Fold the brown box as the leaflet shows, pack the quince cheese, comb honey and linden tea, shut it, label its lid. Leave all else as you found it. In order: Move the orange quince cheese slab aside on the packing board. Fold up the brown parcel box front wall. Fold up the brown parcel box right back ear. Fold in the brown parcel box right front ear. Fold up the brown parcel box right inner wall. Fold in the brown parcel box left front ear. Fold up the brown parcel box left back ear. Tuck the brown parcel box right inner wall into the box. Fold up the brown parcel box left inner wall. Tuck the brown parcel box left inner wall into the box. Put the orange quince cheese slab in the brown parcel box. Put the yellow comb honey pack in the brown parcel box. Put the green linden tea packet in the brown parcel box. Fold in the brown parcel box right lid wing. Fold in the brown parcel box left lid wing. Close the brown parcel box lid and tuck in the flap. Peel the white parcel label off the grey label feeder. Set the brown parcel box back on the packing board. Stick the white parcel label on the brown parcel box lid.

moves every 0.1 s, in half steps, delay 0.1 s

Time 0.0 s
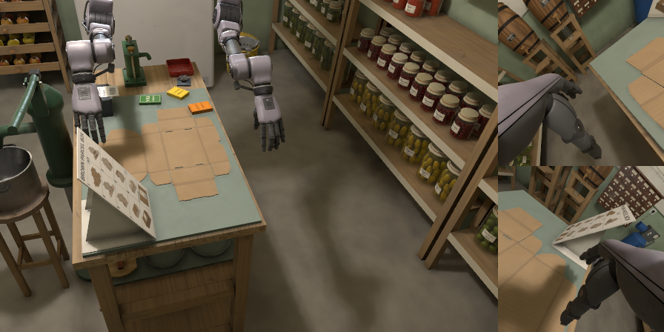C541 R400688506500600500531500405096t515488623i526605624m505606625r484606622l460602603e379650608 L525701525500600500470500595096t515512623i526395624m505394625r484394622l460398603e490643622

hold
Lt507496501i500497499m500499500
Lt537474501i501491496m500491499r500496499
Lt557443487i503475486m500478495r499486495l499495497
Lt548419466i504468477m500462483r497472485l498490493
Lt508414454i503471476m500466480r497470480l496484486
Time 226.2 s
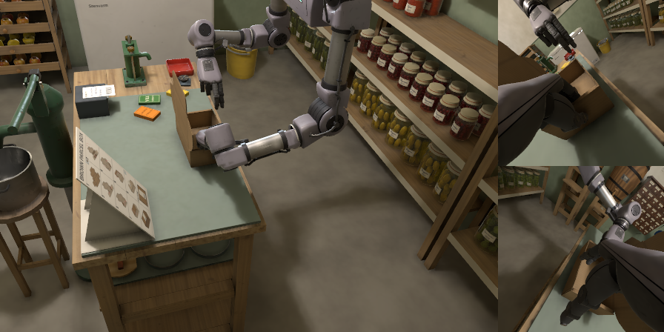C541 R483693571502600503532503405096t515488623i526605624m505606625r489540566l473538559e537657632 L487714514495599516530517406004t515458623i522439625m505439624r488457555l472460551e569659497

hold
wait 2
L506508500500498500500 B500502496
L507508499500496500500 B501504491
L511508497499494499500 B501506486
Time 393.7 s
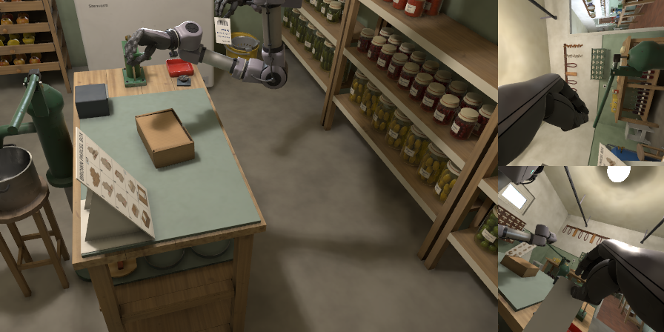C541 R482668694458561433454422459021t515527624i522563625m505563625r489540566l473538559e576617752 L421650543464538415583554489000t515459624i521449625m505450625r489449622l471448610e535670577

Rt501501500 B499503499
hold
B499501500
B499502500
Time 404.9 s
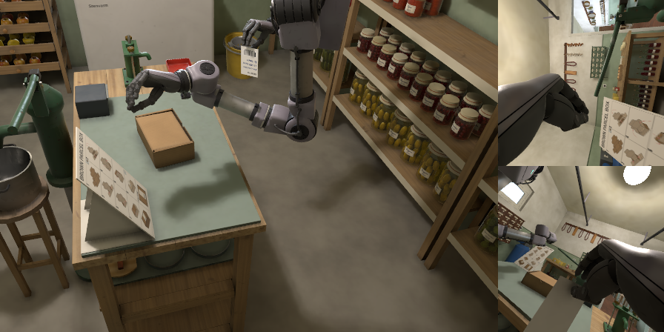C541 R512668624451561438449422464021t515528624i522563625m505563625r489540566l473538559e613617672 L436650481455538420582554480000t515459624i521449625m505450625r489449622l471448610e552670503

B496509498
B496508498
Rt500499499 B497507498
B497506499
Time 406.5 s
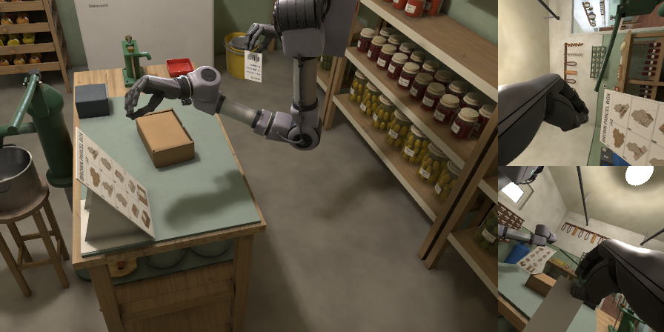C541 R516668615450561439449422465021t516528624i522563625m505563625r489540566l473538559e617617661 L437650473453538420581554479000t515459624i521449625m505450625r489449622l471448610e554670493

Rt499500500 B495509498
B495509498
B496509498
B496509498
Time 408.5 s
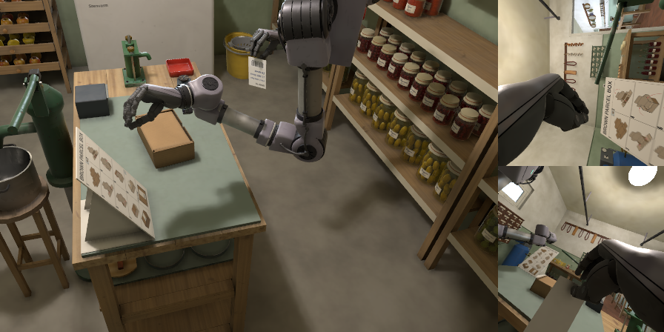C541 R520668603449561439448422465021t515528625i522563625m505563625r489540566l473538559e622617648 L439650463452538421581554477000t515459624i521449625m505450625r489449622l471448610e556670480

B496508498
B496509498
B495510498
B495511497
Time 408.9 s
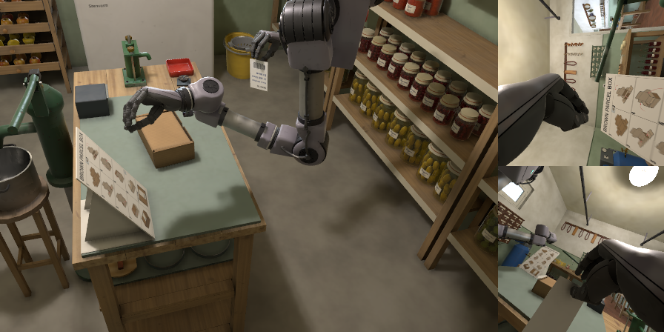C541 R521668600448561440448422466022t515527625i522563625m505563625r489540566l473538559e623617644 L439650459452538421581554477000t515459624i521449625m505450625r489449622l471448610e556670476

Rt499501500 B494511497
B494512497
B494513498
B494513498
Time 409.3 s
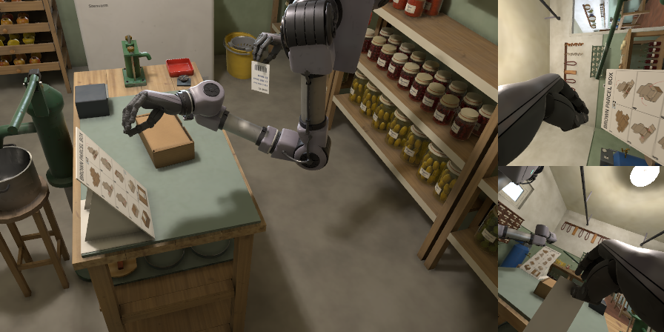C541 R523668595448561440448422466021t515527625i522563625m505563625r489540566l473538559e625617638 L440650455451538422581554476000t515459624i521449625m505450625r489449622l471448610e557670471

B493514497
B493514496
B493515496
B492515497
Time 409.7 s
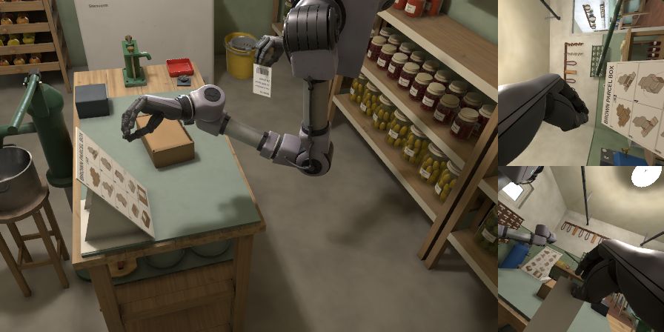C541 R525668589447561441447422467021t514527625i522563625m505563625r489540566l473538559e627617631 L440650450450538422580554475000t515459624i521449625m505450625r489449622l471448610e558670465

Rt501500500 B492515497
B492516497
B493516497
B492516496
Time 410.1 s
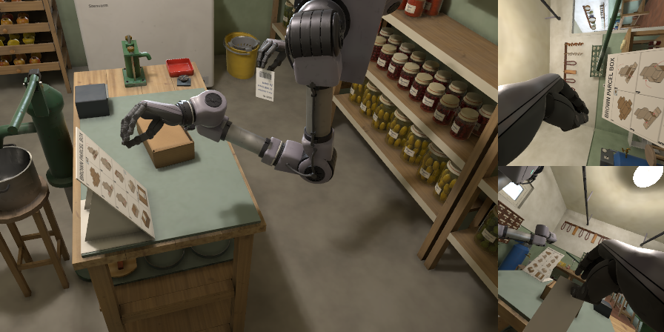C541 R527668582447561441447422467021t515527625i522563625m505563625r489540566l473538559e630617623 L441650444450538423580554475000t515459624i521449625m505450625r489449622l471448610e559670458

B492516496
B492516496
B492516497
B492516497
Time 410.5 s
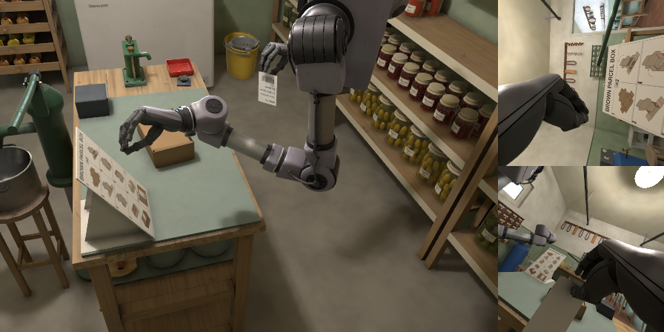C541 R529668575446561442447422468021t515527625i522563625m505563625r489540566l473538559e632617615 L442650438449538423580554474000t515459624i521449625m505450625r489449622l471448610e560670451

Rt499500500 B492516497
B492517496
B492516496
B492516496
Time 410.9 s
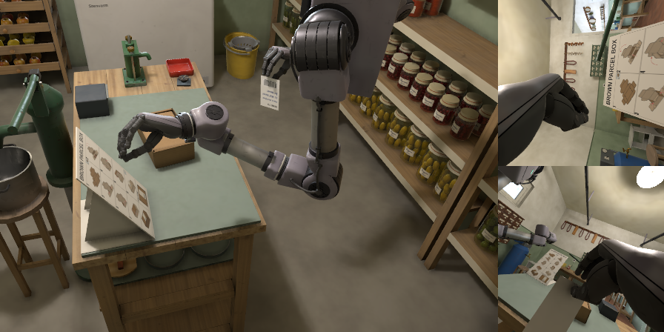C541 R531668568446561442446422468021t515528625i522563625m505563625r489540566l473538559e635617607 L442650432448538424580554473000t515459624i521449625m505450625r489449622l471448610e560670443

B492515497
B493515497
B493515497
B493515497
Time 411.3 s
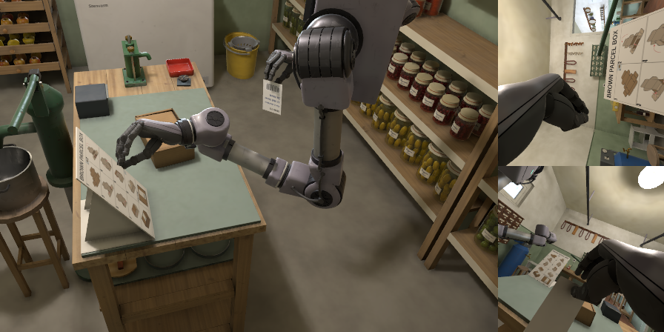C541 R533668561445561443446422469021t515528625i522563625m505563625r489540566l473538559e637617599 L443650426447538424579554472000t515459624i521449625m505450625r489449622l471448610e561670436

Rt501500500 B493514497
B493513497
B494513497
B494513497
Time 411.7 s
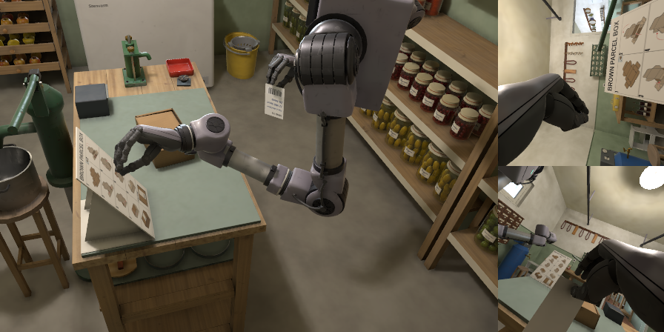C541 R534668555444561443446422469021t515527625i522563625m505563625r489540566l473538559e639617592 L443650420447538425579554471000t515459624i521449625m505450625r489449622l471448610e562670430

B494512497
B495510498
B495510498
B495510498
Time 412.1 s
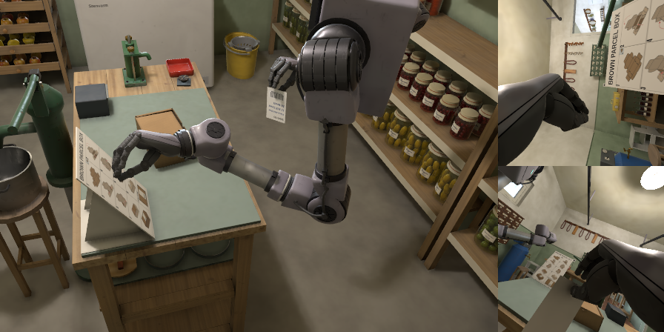C541 R536668549444561444446422470021t515527625i522563625m505563625r489540566l473538559e641617586 L444650416446538425579554471000t515459624i521449625m505450625r489449622l471448610e562670424

Rt499500500 B496509498
B496508498
B497507498
B497506499
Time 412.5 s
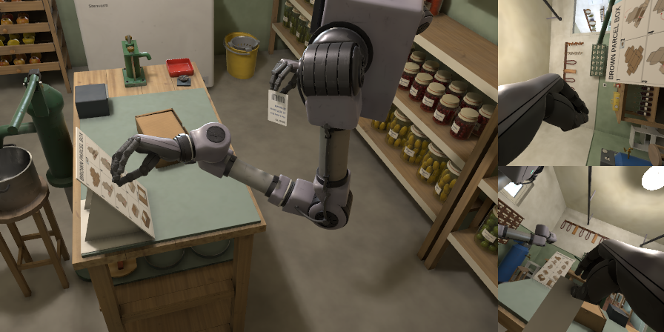C541 R537668546444561444445422470021t515528625i522563625m505563625r489540566l473538559e642617581 L444650412446538425579554470000t515459624i521449625m505450625r489449622l471448610e562670420

B497505499
B497504499
B498504499
hold
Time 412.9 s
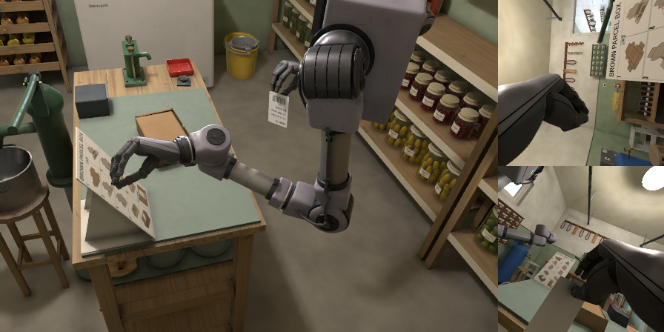C541 R537668543443561444445422470021t515528625i522563625m505563625r489540566l473538559e643617579 L444650410445538426578554470000t515459624i521449625m505450625r489449622l471448610e562670418

Rt501500500
hold
hold
hold
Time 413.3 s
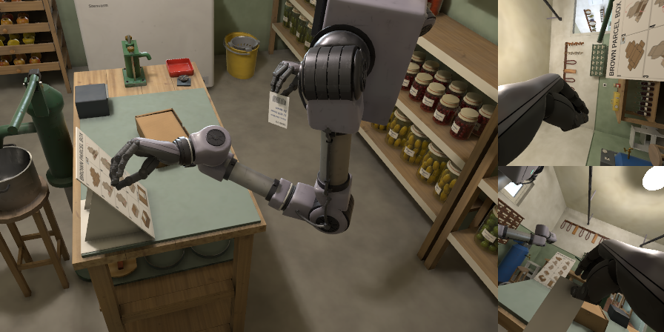C541 R537668543443561444445422470021t515527625i522563625m505563625r489540566l473538559e643617578 L444650410445538426578554470000t515459624i521449625m505450625r489449622l471448610e562670417

hold
hold
hold
L496496504500502503500
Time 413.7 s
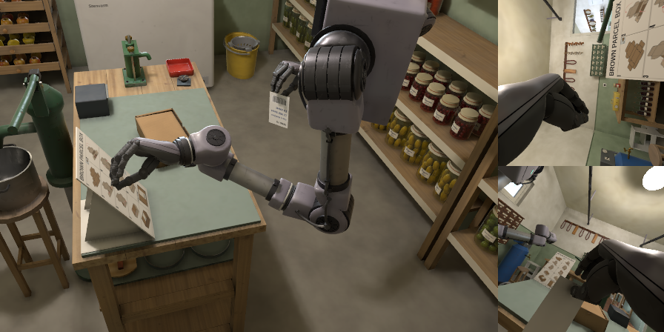C541 R537668543443561444445422470021t515527625i522563625m505563625r489540566l473538559e643617578 L444650410445538426578554470000t515459624i521449625m505450625r489449622l471448610e562670417

Rt499499500 L474482528503510511500
L451466553504518521500
L440458570505524526500t501496499
R494500500 L440458573507526524500
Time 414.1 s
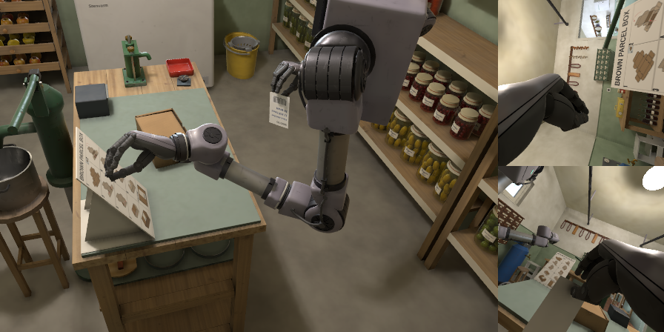C541 R537668543443561444445422470021t515527625i522563625m505563625r489540566l473538559e643617578 L439646415438534430572561466000t515459624i521449625m505450625r489449622l471448610e558671419

R475500500499504501500 L444460577508528523500
R449498499499508504500t500501500 L445460581507532521500
R432496496497510506500 L447464583505534520500
R432498496497510506500 L450468583504534516500
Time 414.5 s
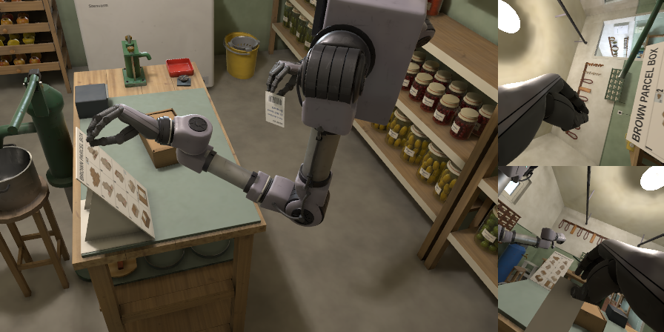C541 R532668543441560446446421472022t515527625i522563625m505563625r489540566l473538559e643626571 L426637432420526445553573457000t515459624i521449625m505450625r489449622l471448610e547671423

R431498498499512507500 L452474589503536511500
R432496499499512507500 L454480590500536506500
R434496498497510506500 L454488587494536503500
R434498498497510506500 L457494587490538501500
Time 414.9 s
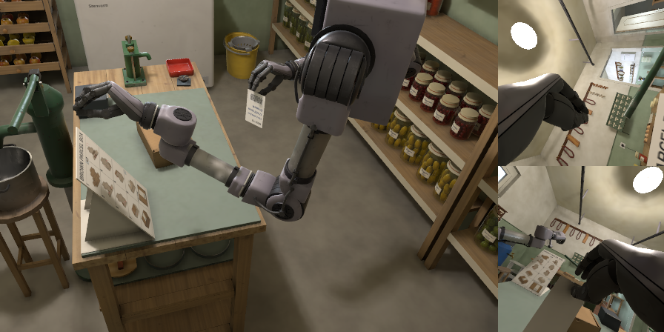C541 R517668542434556450447418478021t515528625i522563625m505563625r489540566l473538559e635645558 L415631451408519466535577447000t515459624i521449625m505450625r489449622l471448610e536670426

R432498499497512506500t501500500 L462498584487538498500
R434498498497512506500 L468500582489536497500
R432498499499510507500 L475506583487536496500
R432500499499510507500 L479510576487536496500
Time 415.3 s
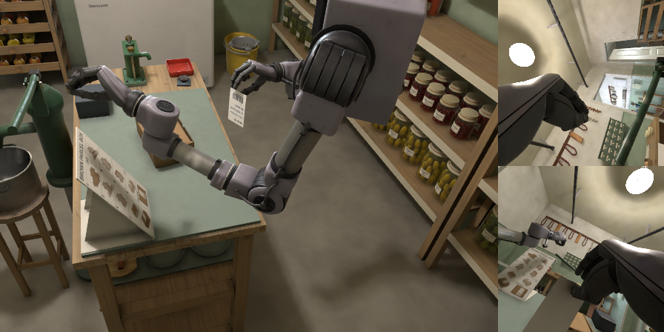C541 R502667541428552454449415484021t515528625i522563625m505563625r489540566l473538559e623658548 L406630470402518490520572434000t515459624i521449625m505450625r489449622l471448610e526668429

R431500498497510506500 L486516575489538494500
R434500498497510506500 L493522573490536490500
R439500498499510504500t499500500 L501530569492534486500
R441502499499510504500 L506540567493534482500
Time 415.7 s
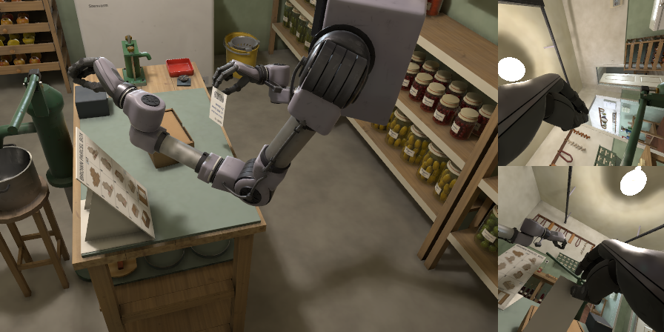C541 R488667541423547458452413489021t516528625i522563625m505563625r489540566l473538559e609666539 L403633487403522512506566425000t515459624i521449625m505450625r489449622l471448610e518665432

R443502499499508504500 L511544560493530479500
R441504499499508504500 L515552558493528476500
R442504498500508503500 L516552551493526473500
R442504498499508504500 L519556545492526472500
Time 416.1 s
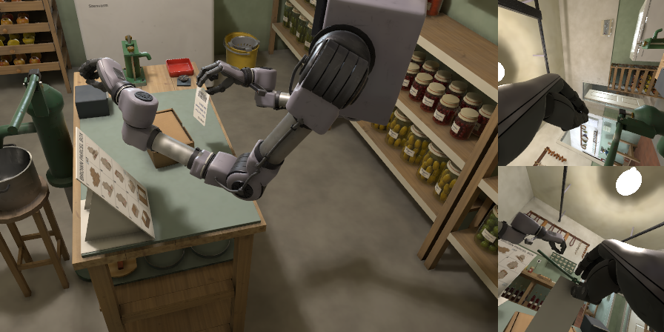C541 R475667541419544463455411493021t515528625i522563625m505563625r489540566l473538559e596670533 L405643501413537531499562422000t515459624i521449625m505450625r489449622l471448610e513663434

R442504498499508504500 L524556538492524472500
R442504498499508504500 L526558536490522470500
R443504499499508504500 L529560530489518469500
R443506499499508504500t500499500 L531560526489518469500
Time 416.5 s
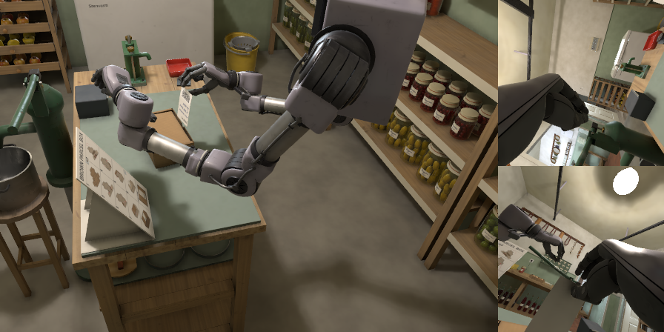C541 R462668540415541467457410497021t515528625i522563625m505563625r489540566l473538559e584671528 L411656510429556542498558418000t515459624i521449625m505450625r489449622l471448610e510661436

R442506498500508503500 L532560522489516469500
R441504496499508504500 L534562517486516469500
R442504498499508504500t501500500 L538560513486514469500
R442506498497508503500 L538558510488512467500
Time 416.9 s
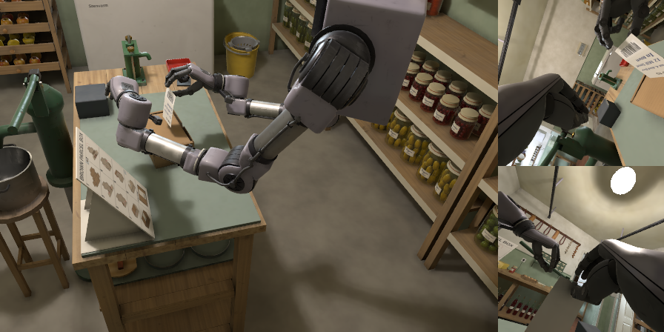C541 R450669540412538471460408500022t515527625i522563625m505563625r489540566l473538559e572671524 L418670515449574544500551414000t515459624i521449625m505450625r489449622l471448610e509660437

R441506499497508503500 L541558508486512466500
R443504499499508504500t500501500 L541556505485510467500
R465502498 L542554501483508469500
L545554498485508467500
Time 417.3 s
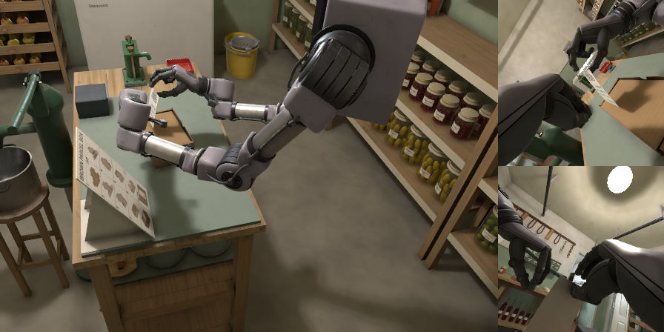C541 R437670540410535475463407504021t515527625i522563625m505563625r489540566l473538559e561668522 L427682517471588539504542409000t515459624i521449625m505450625r489449622l471448610e508659438

L547552493483508466500
L541546493483506469500
L524526496490504481500
hold
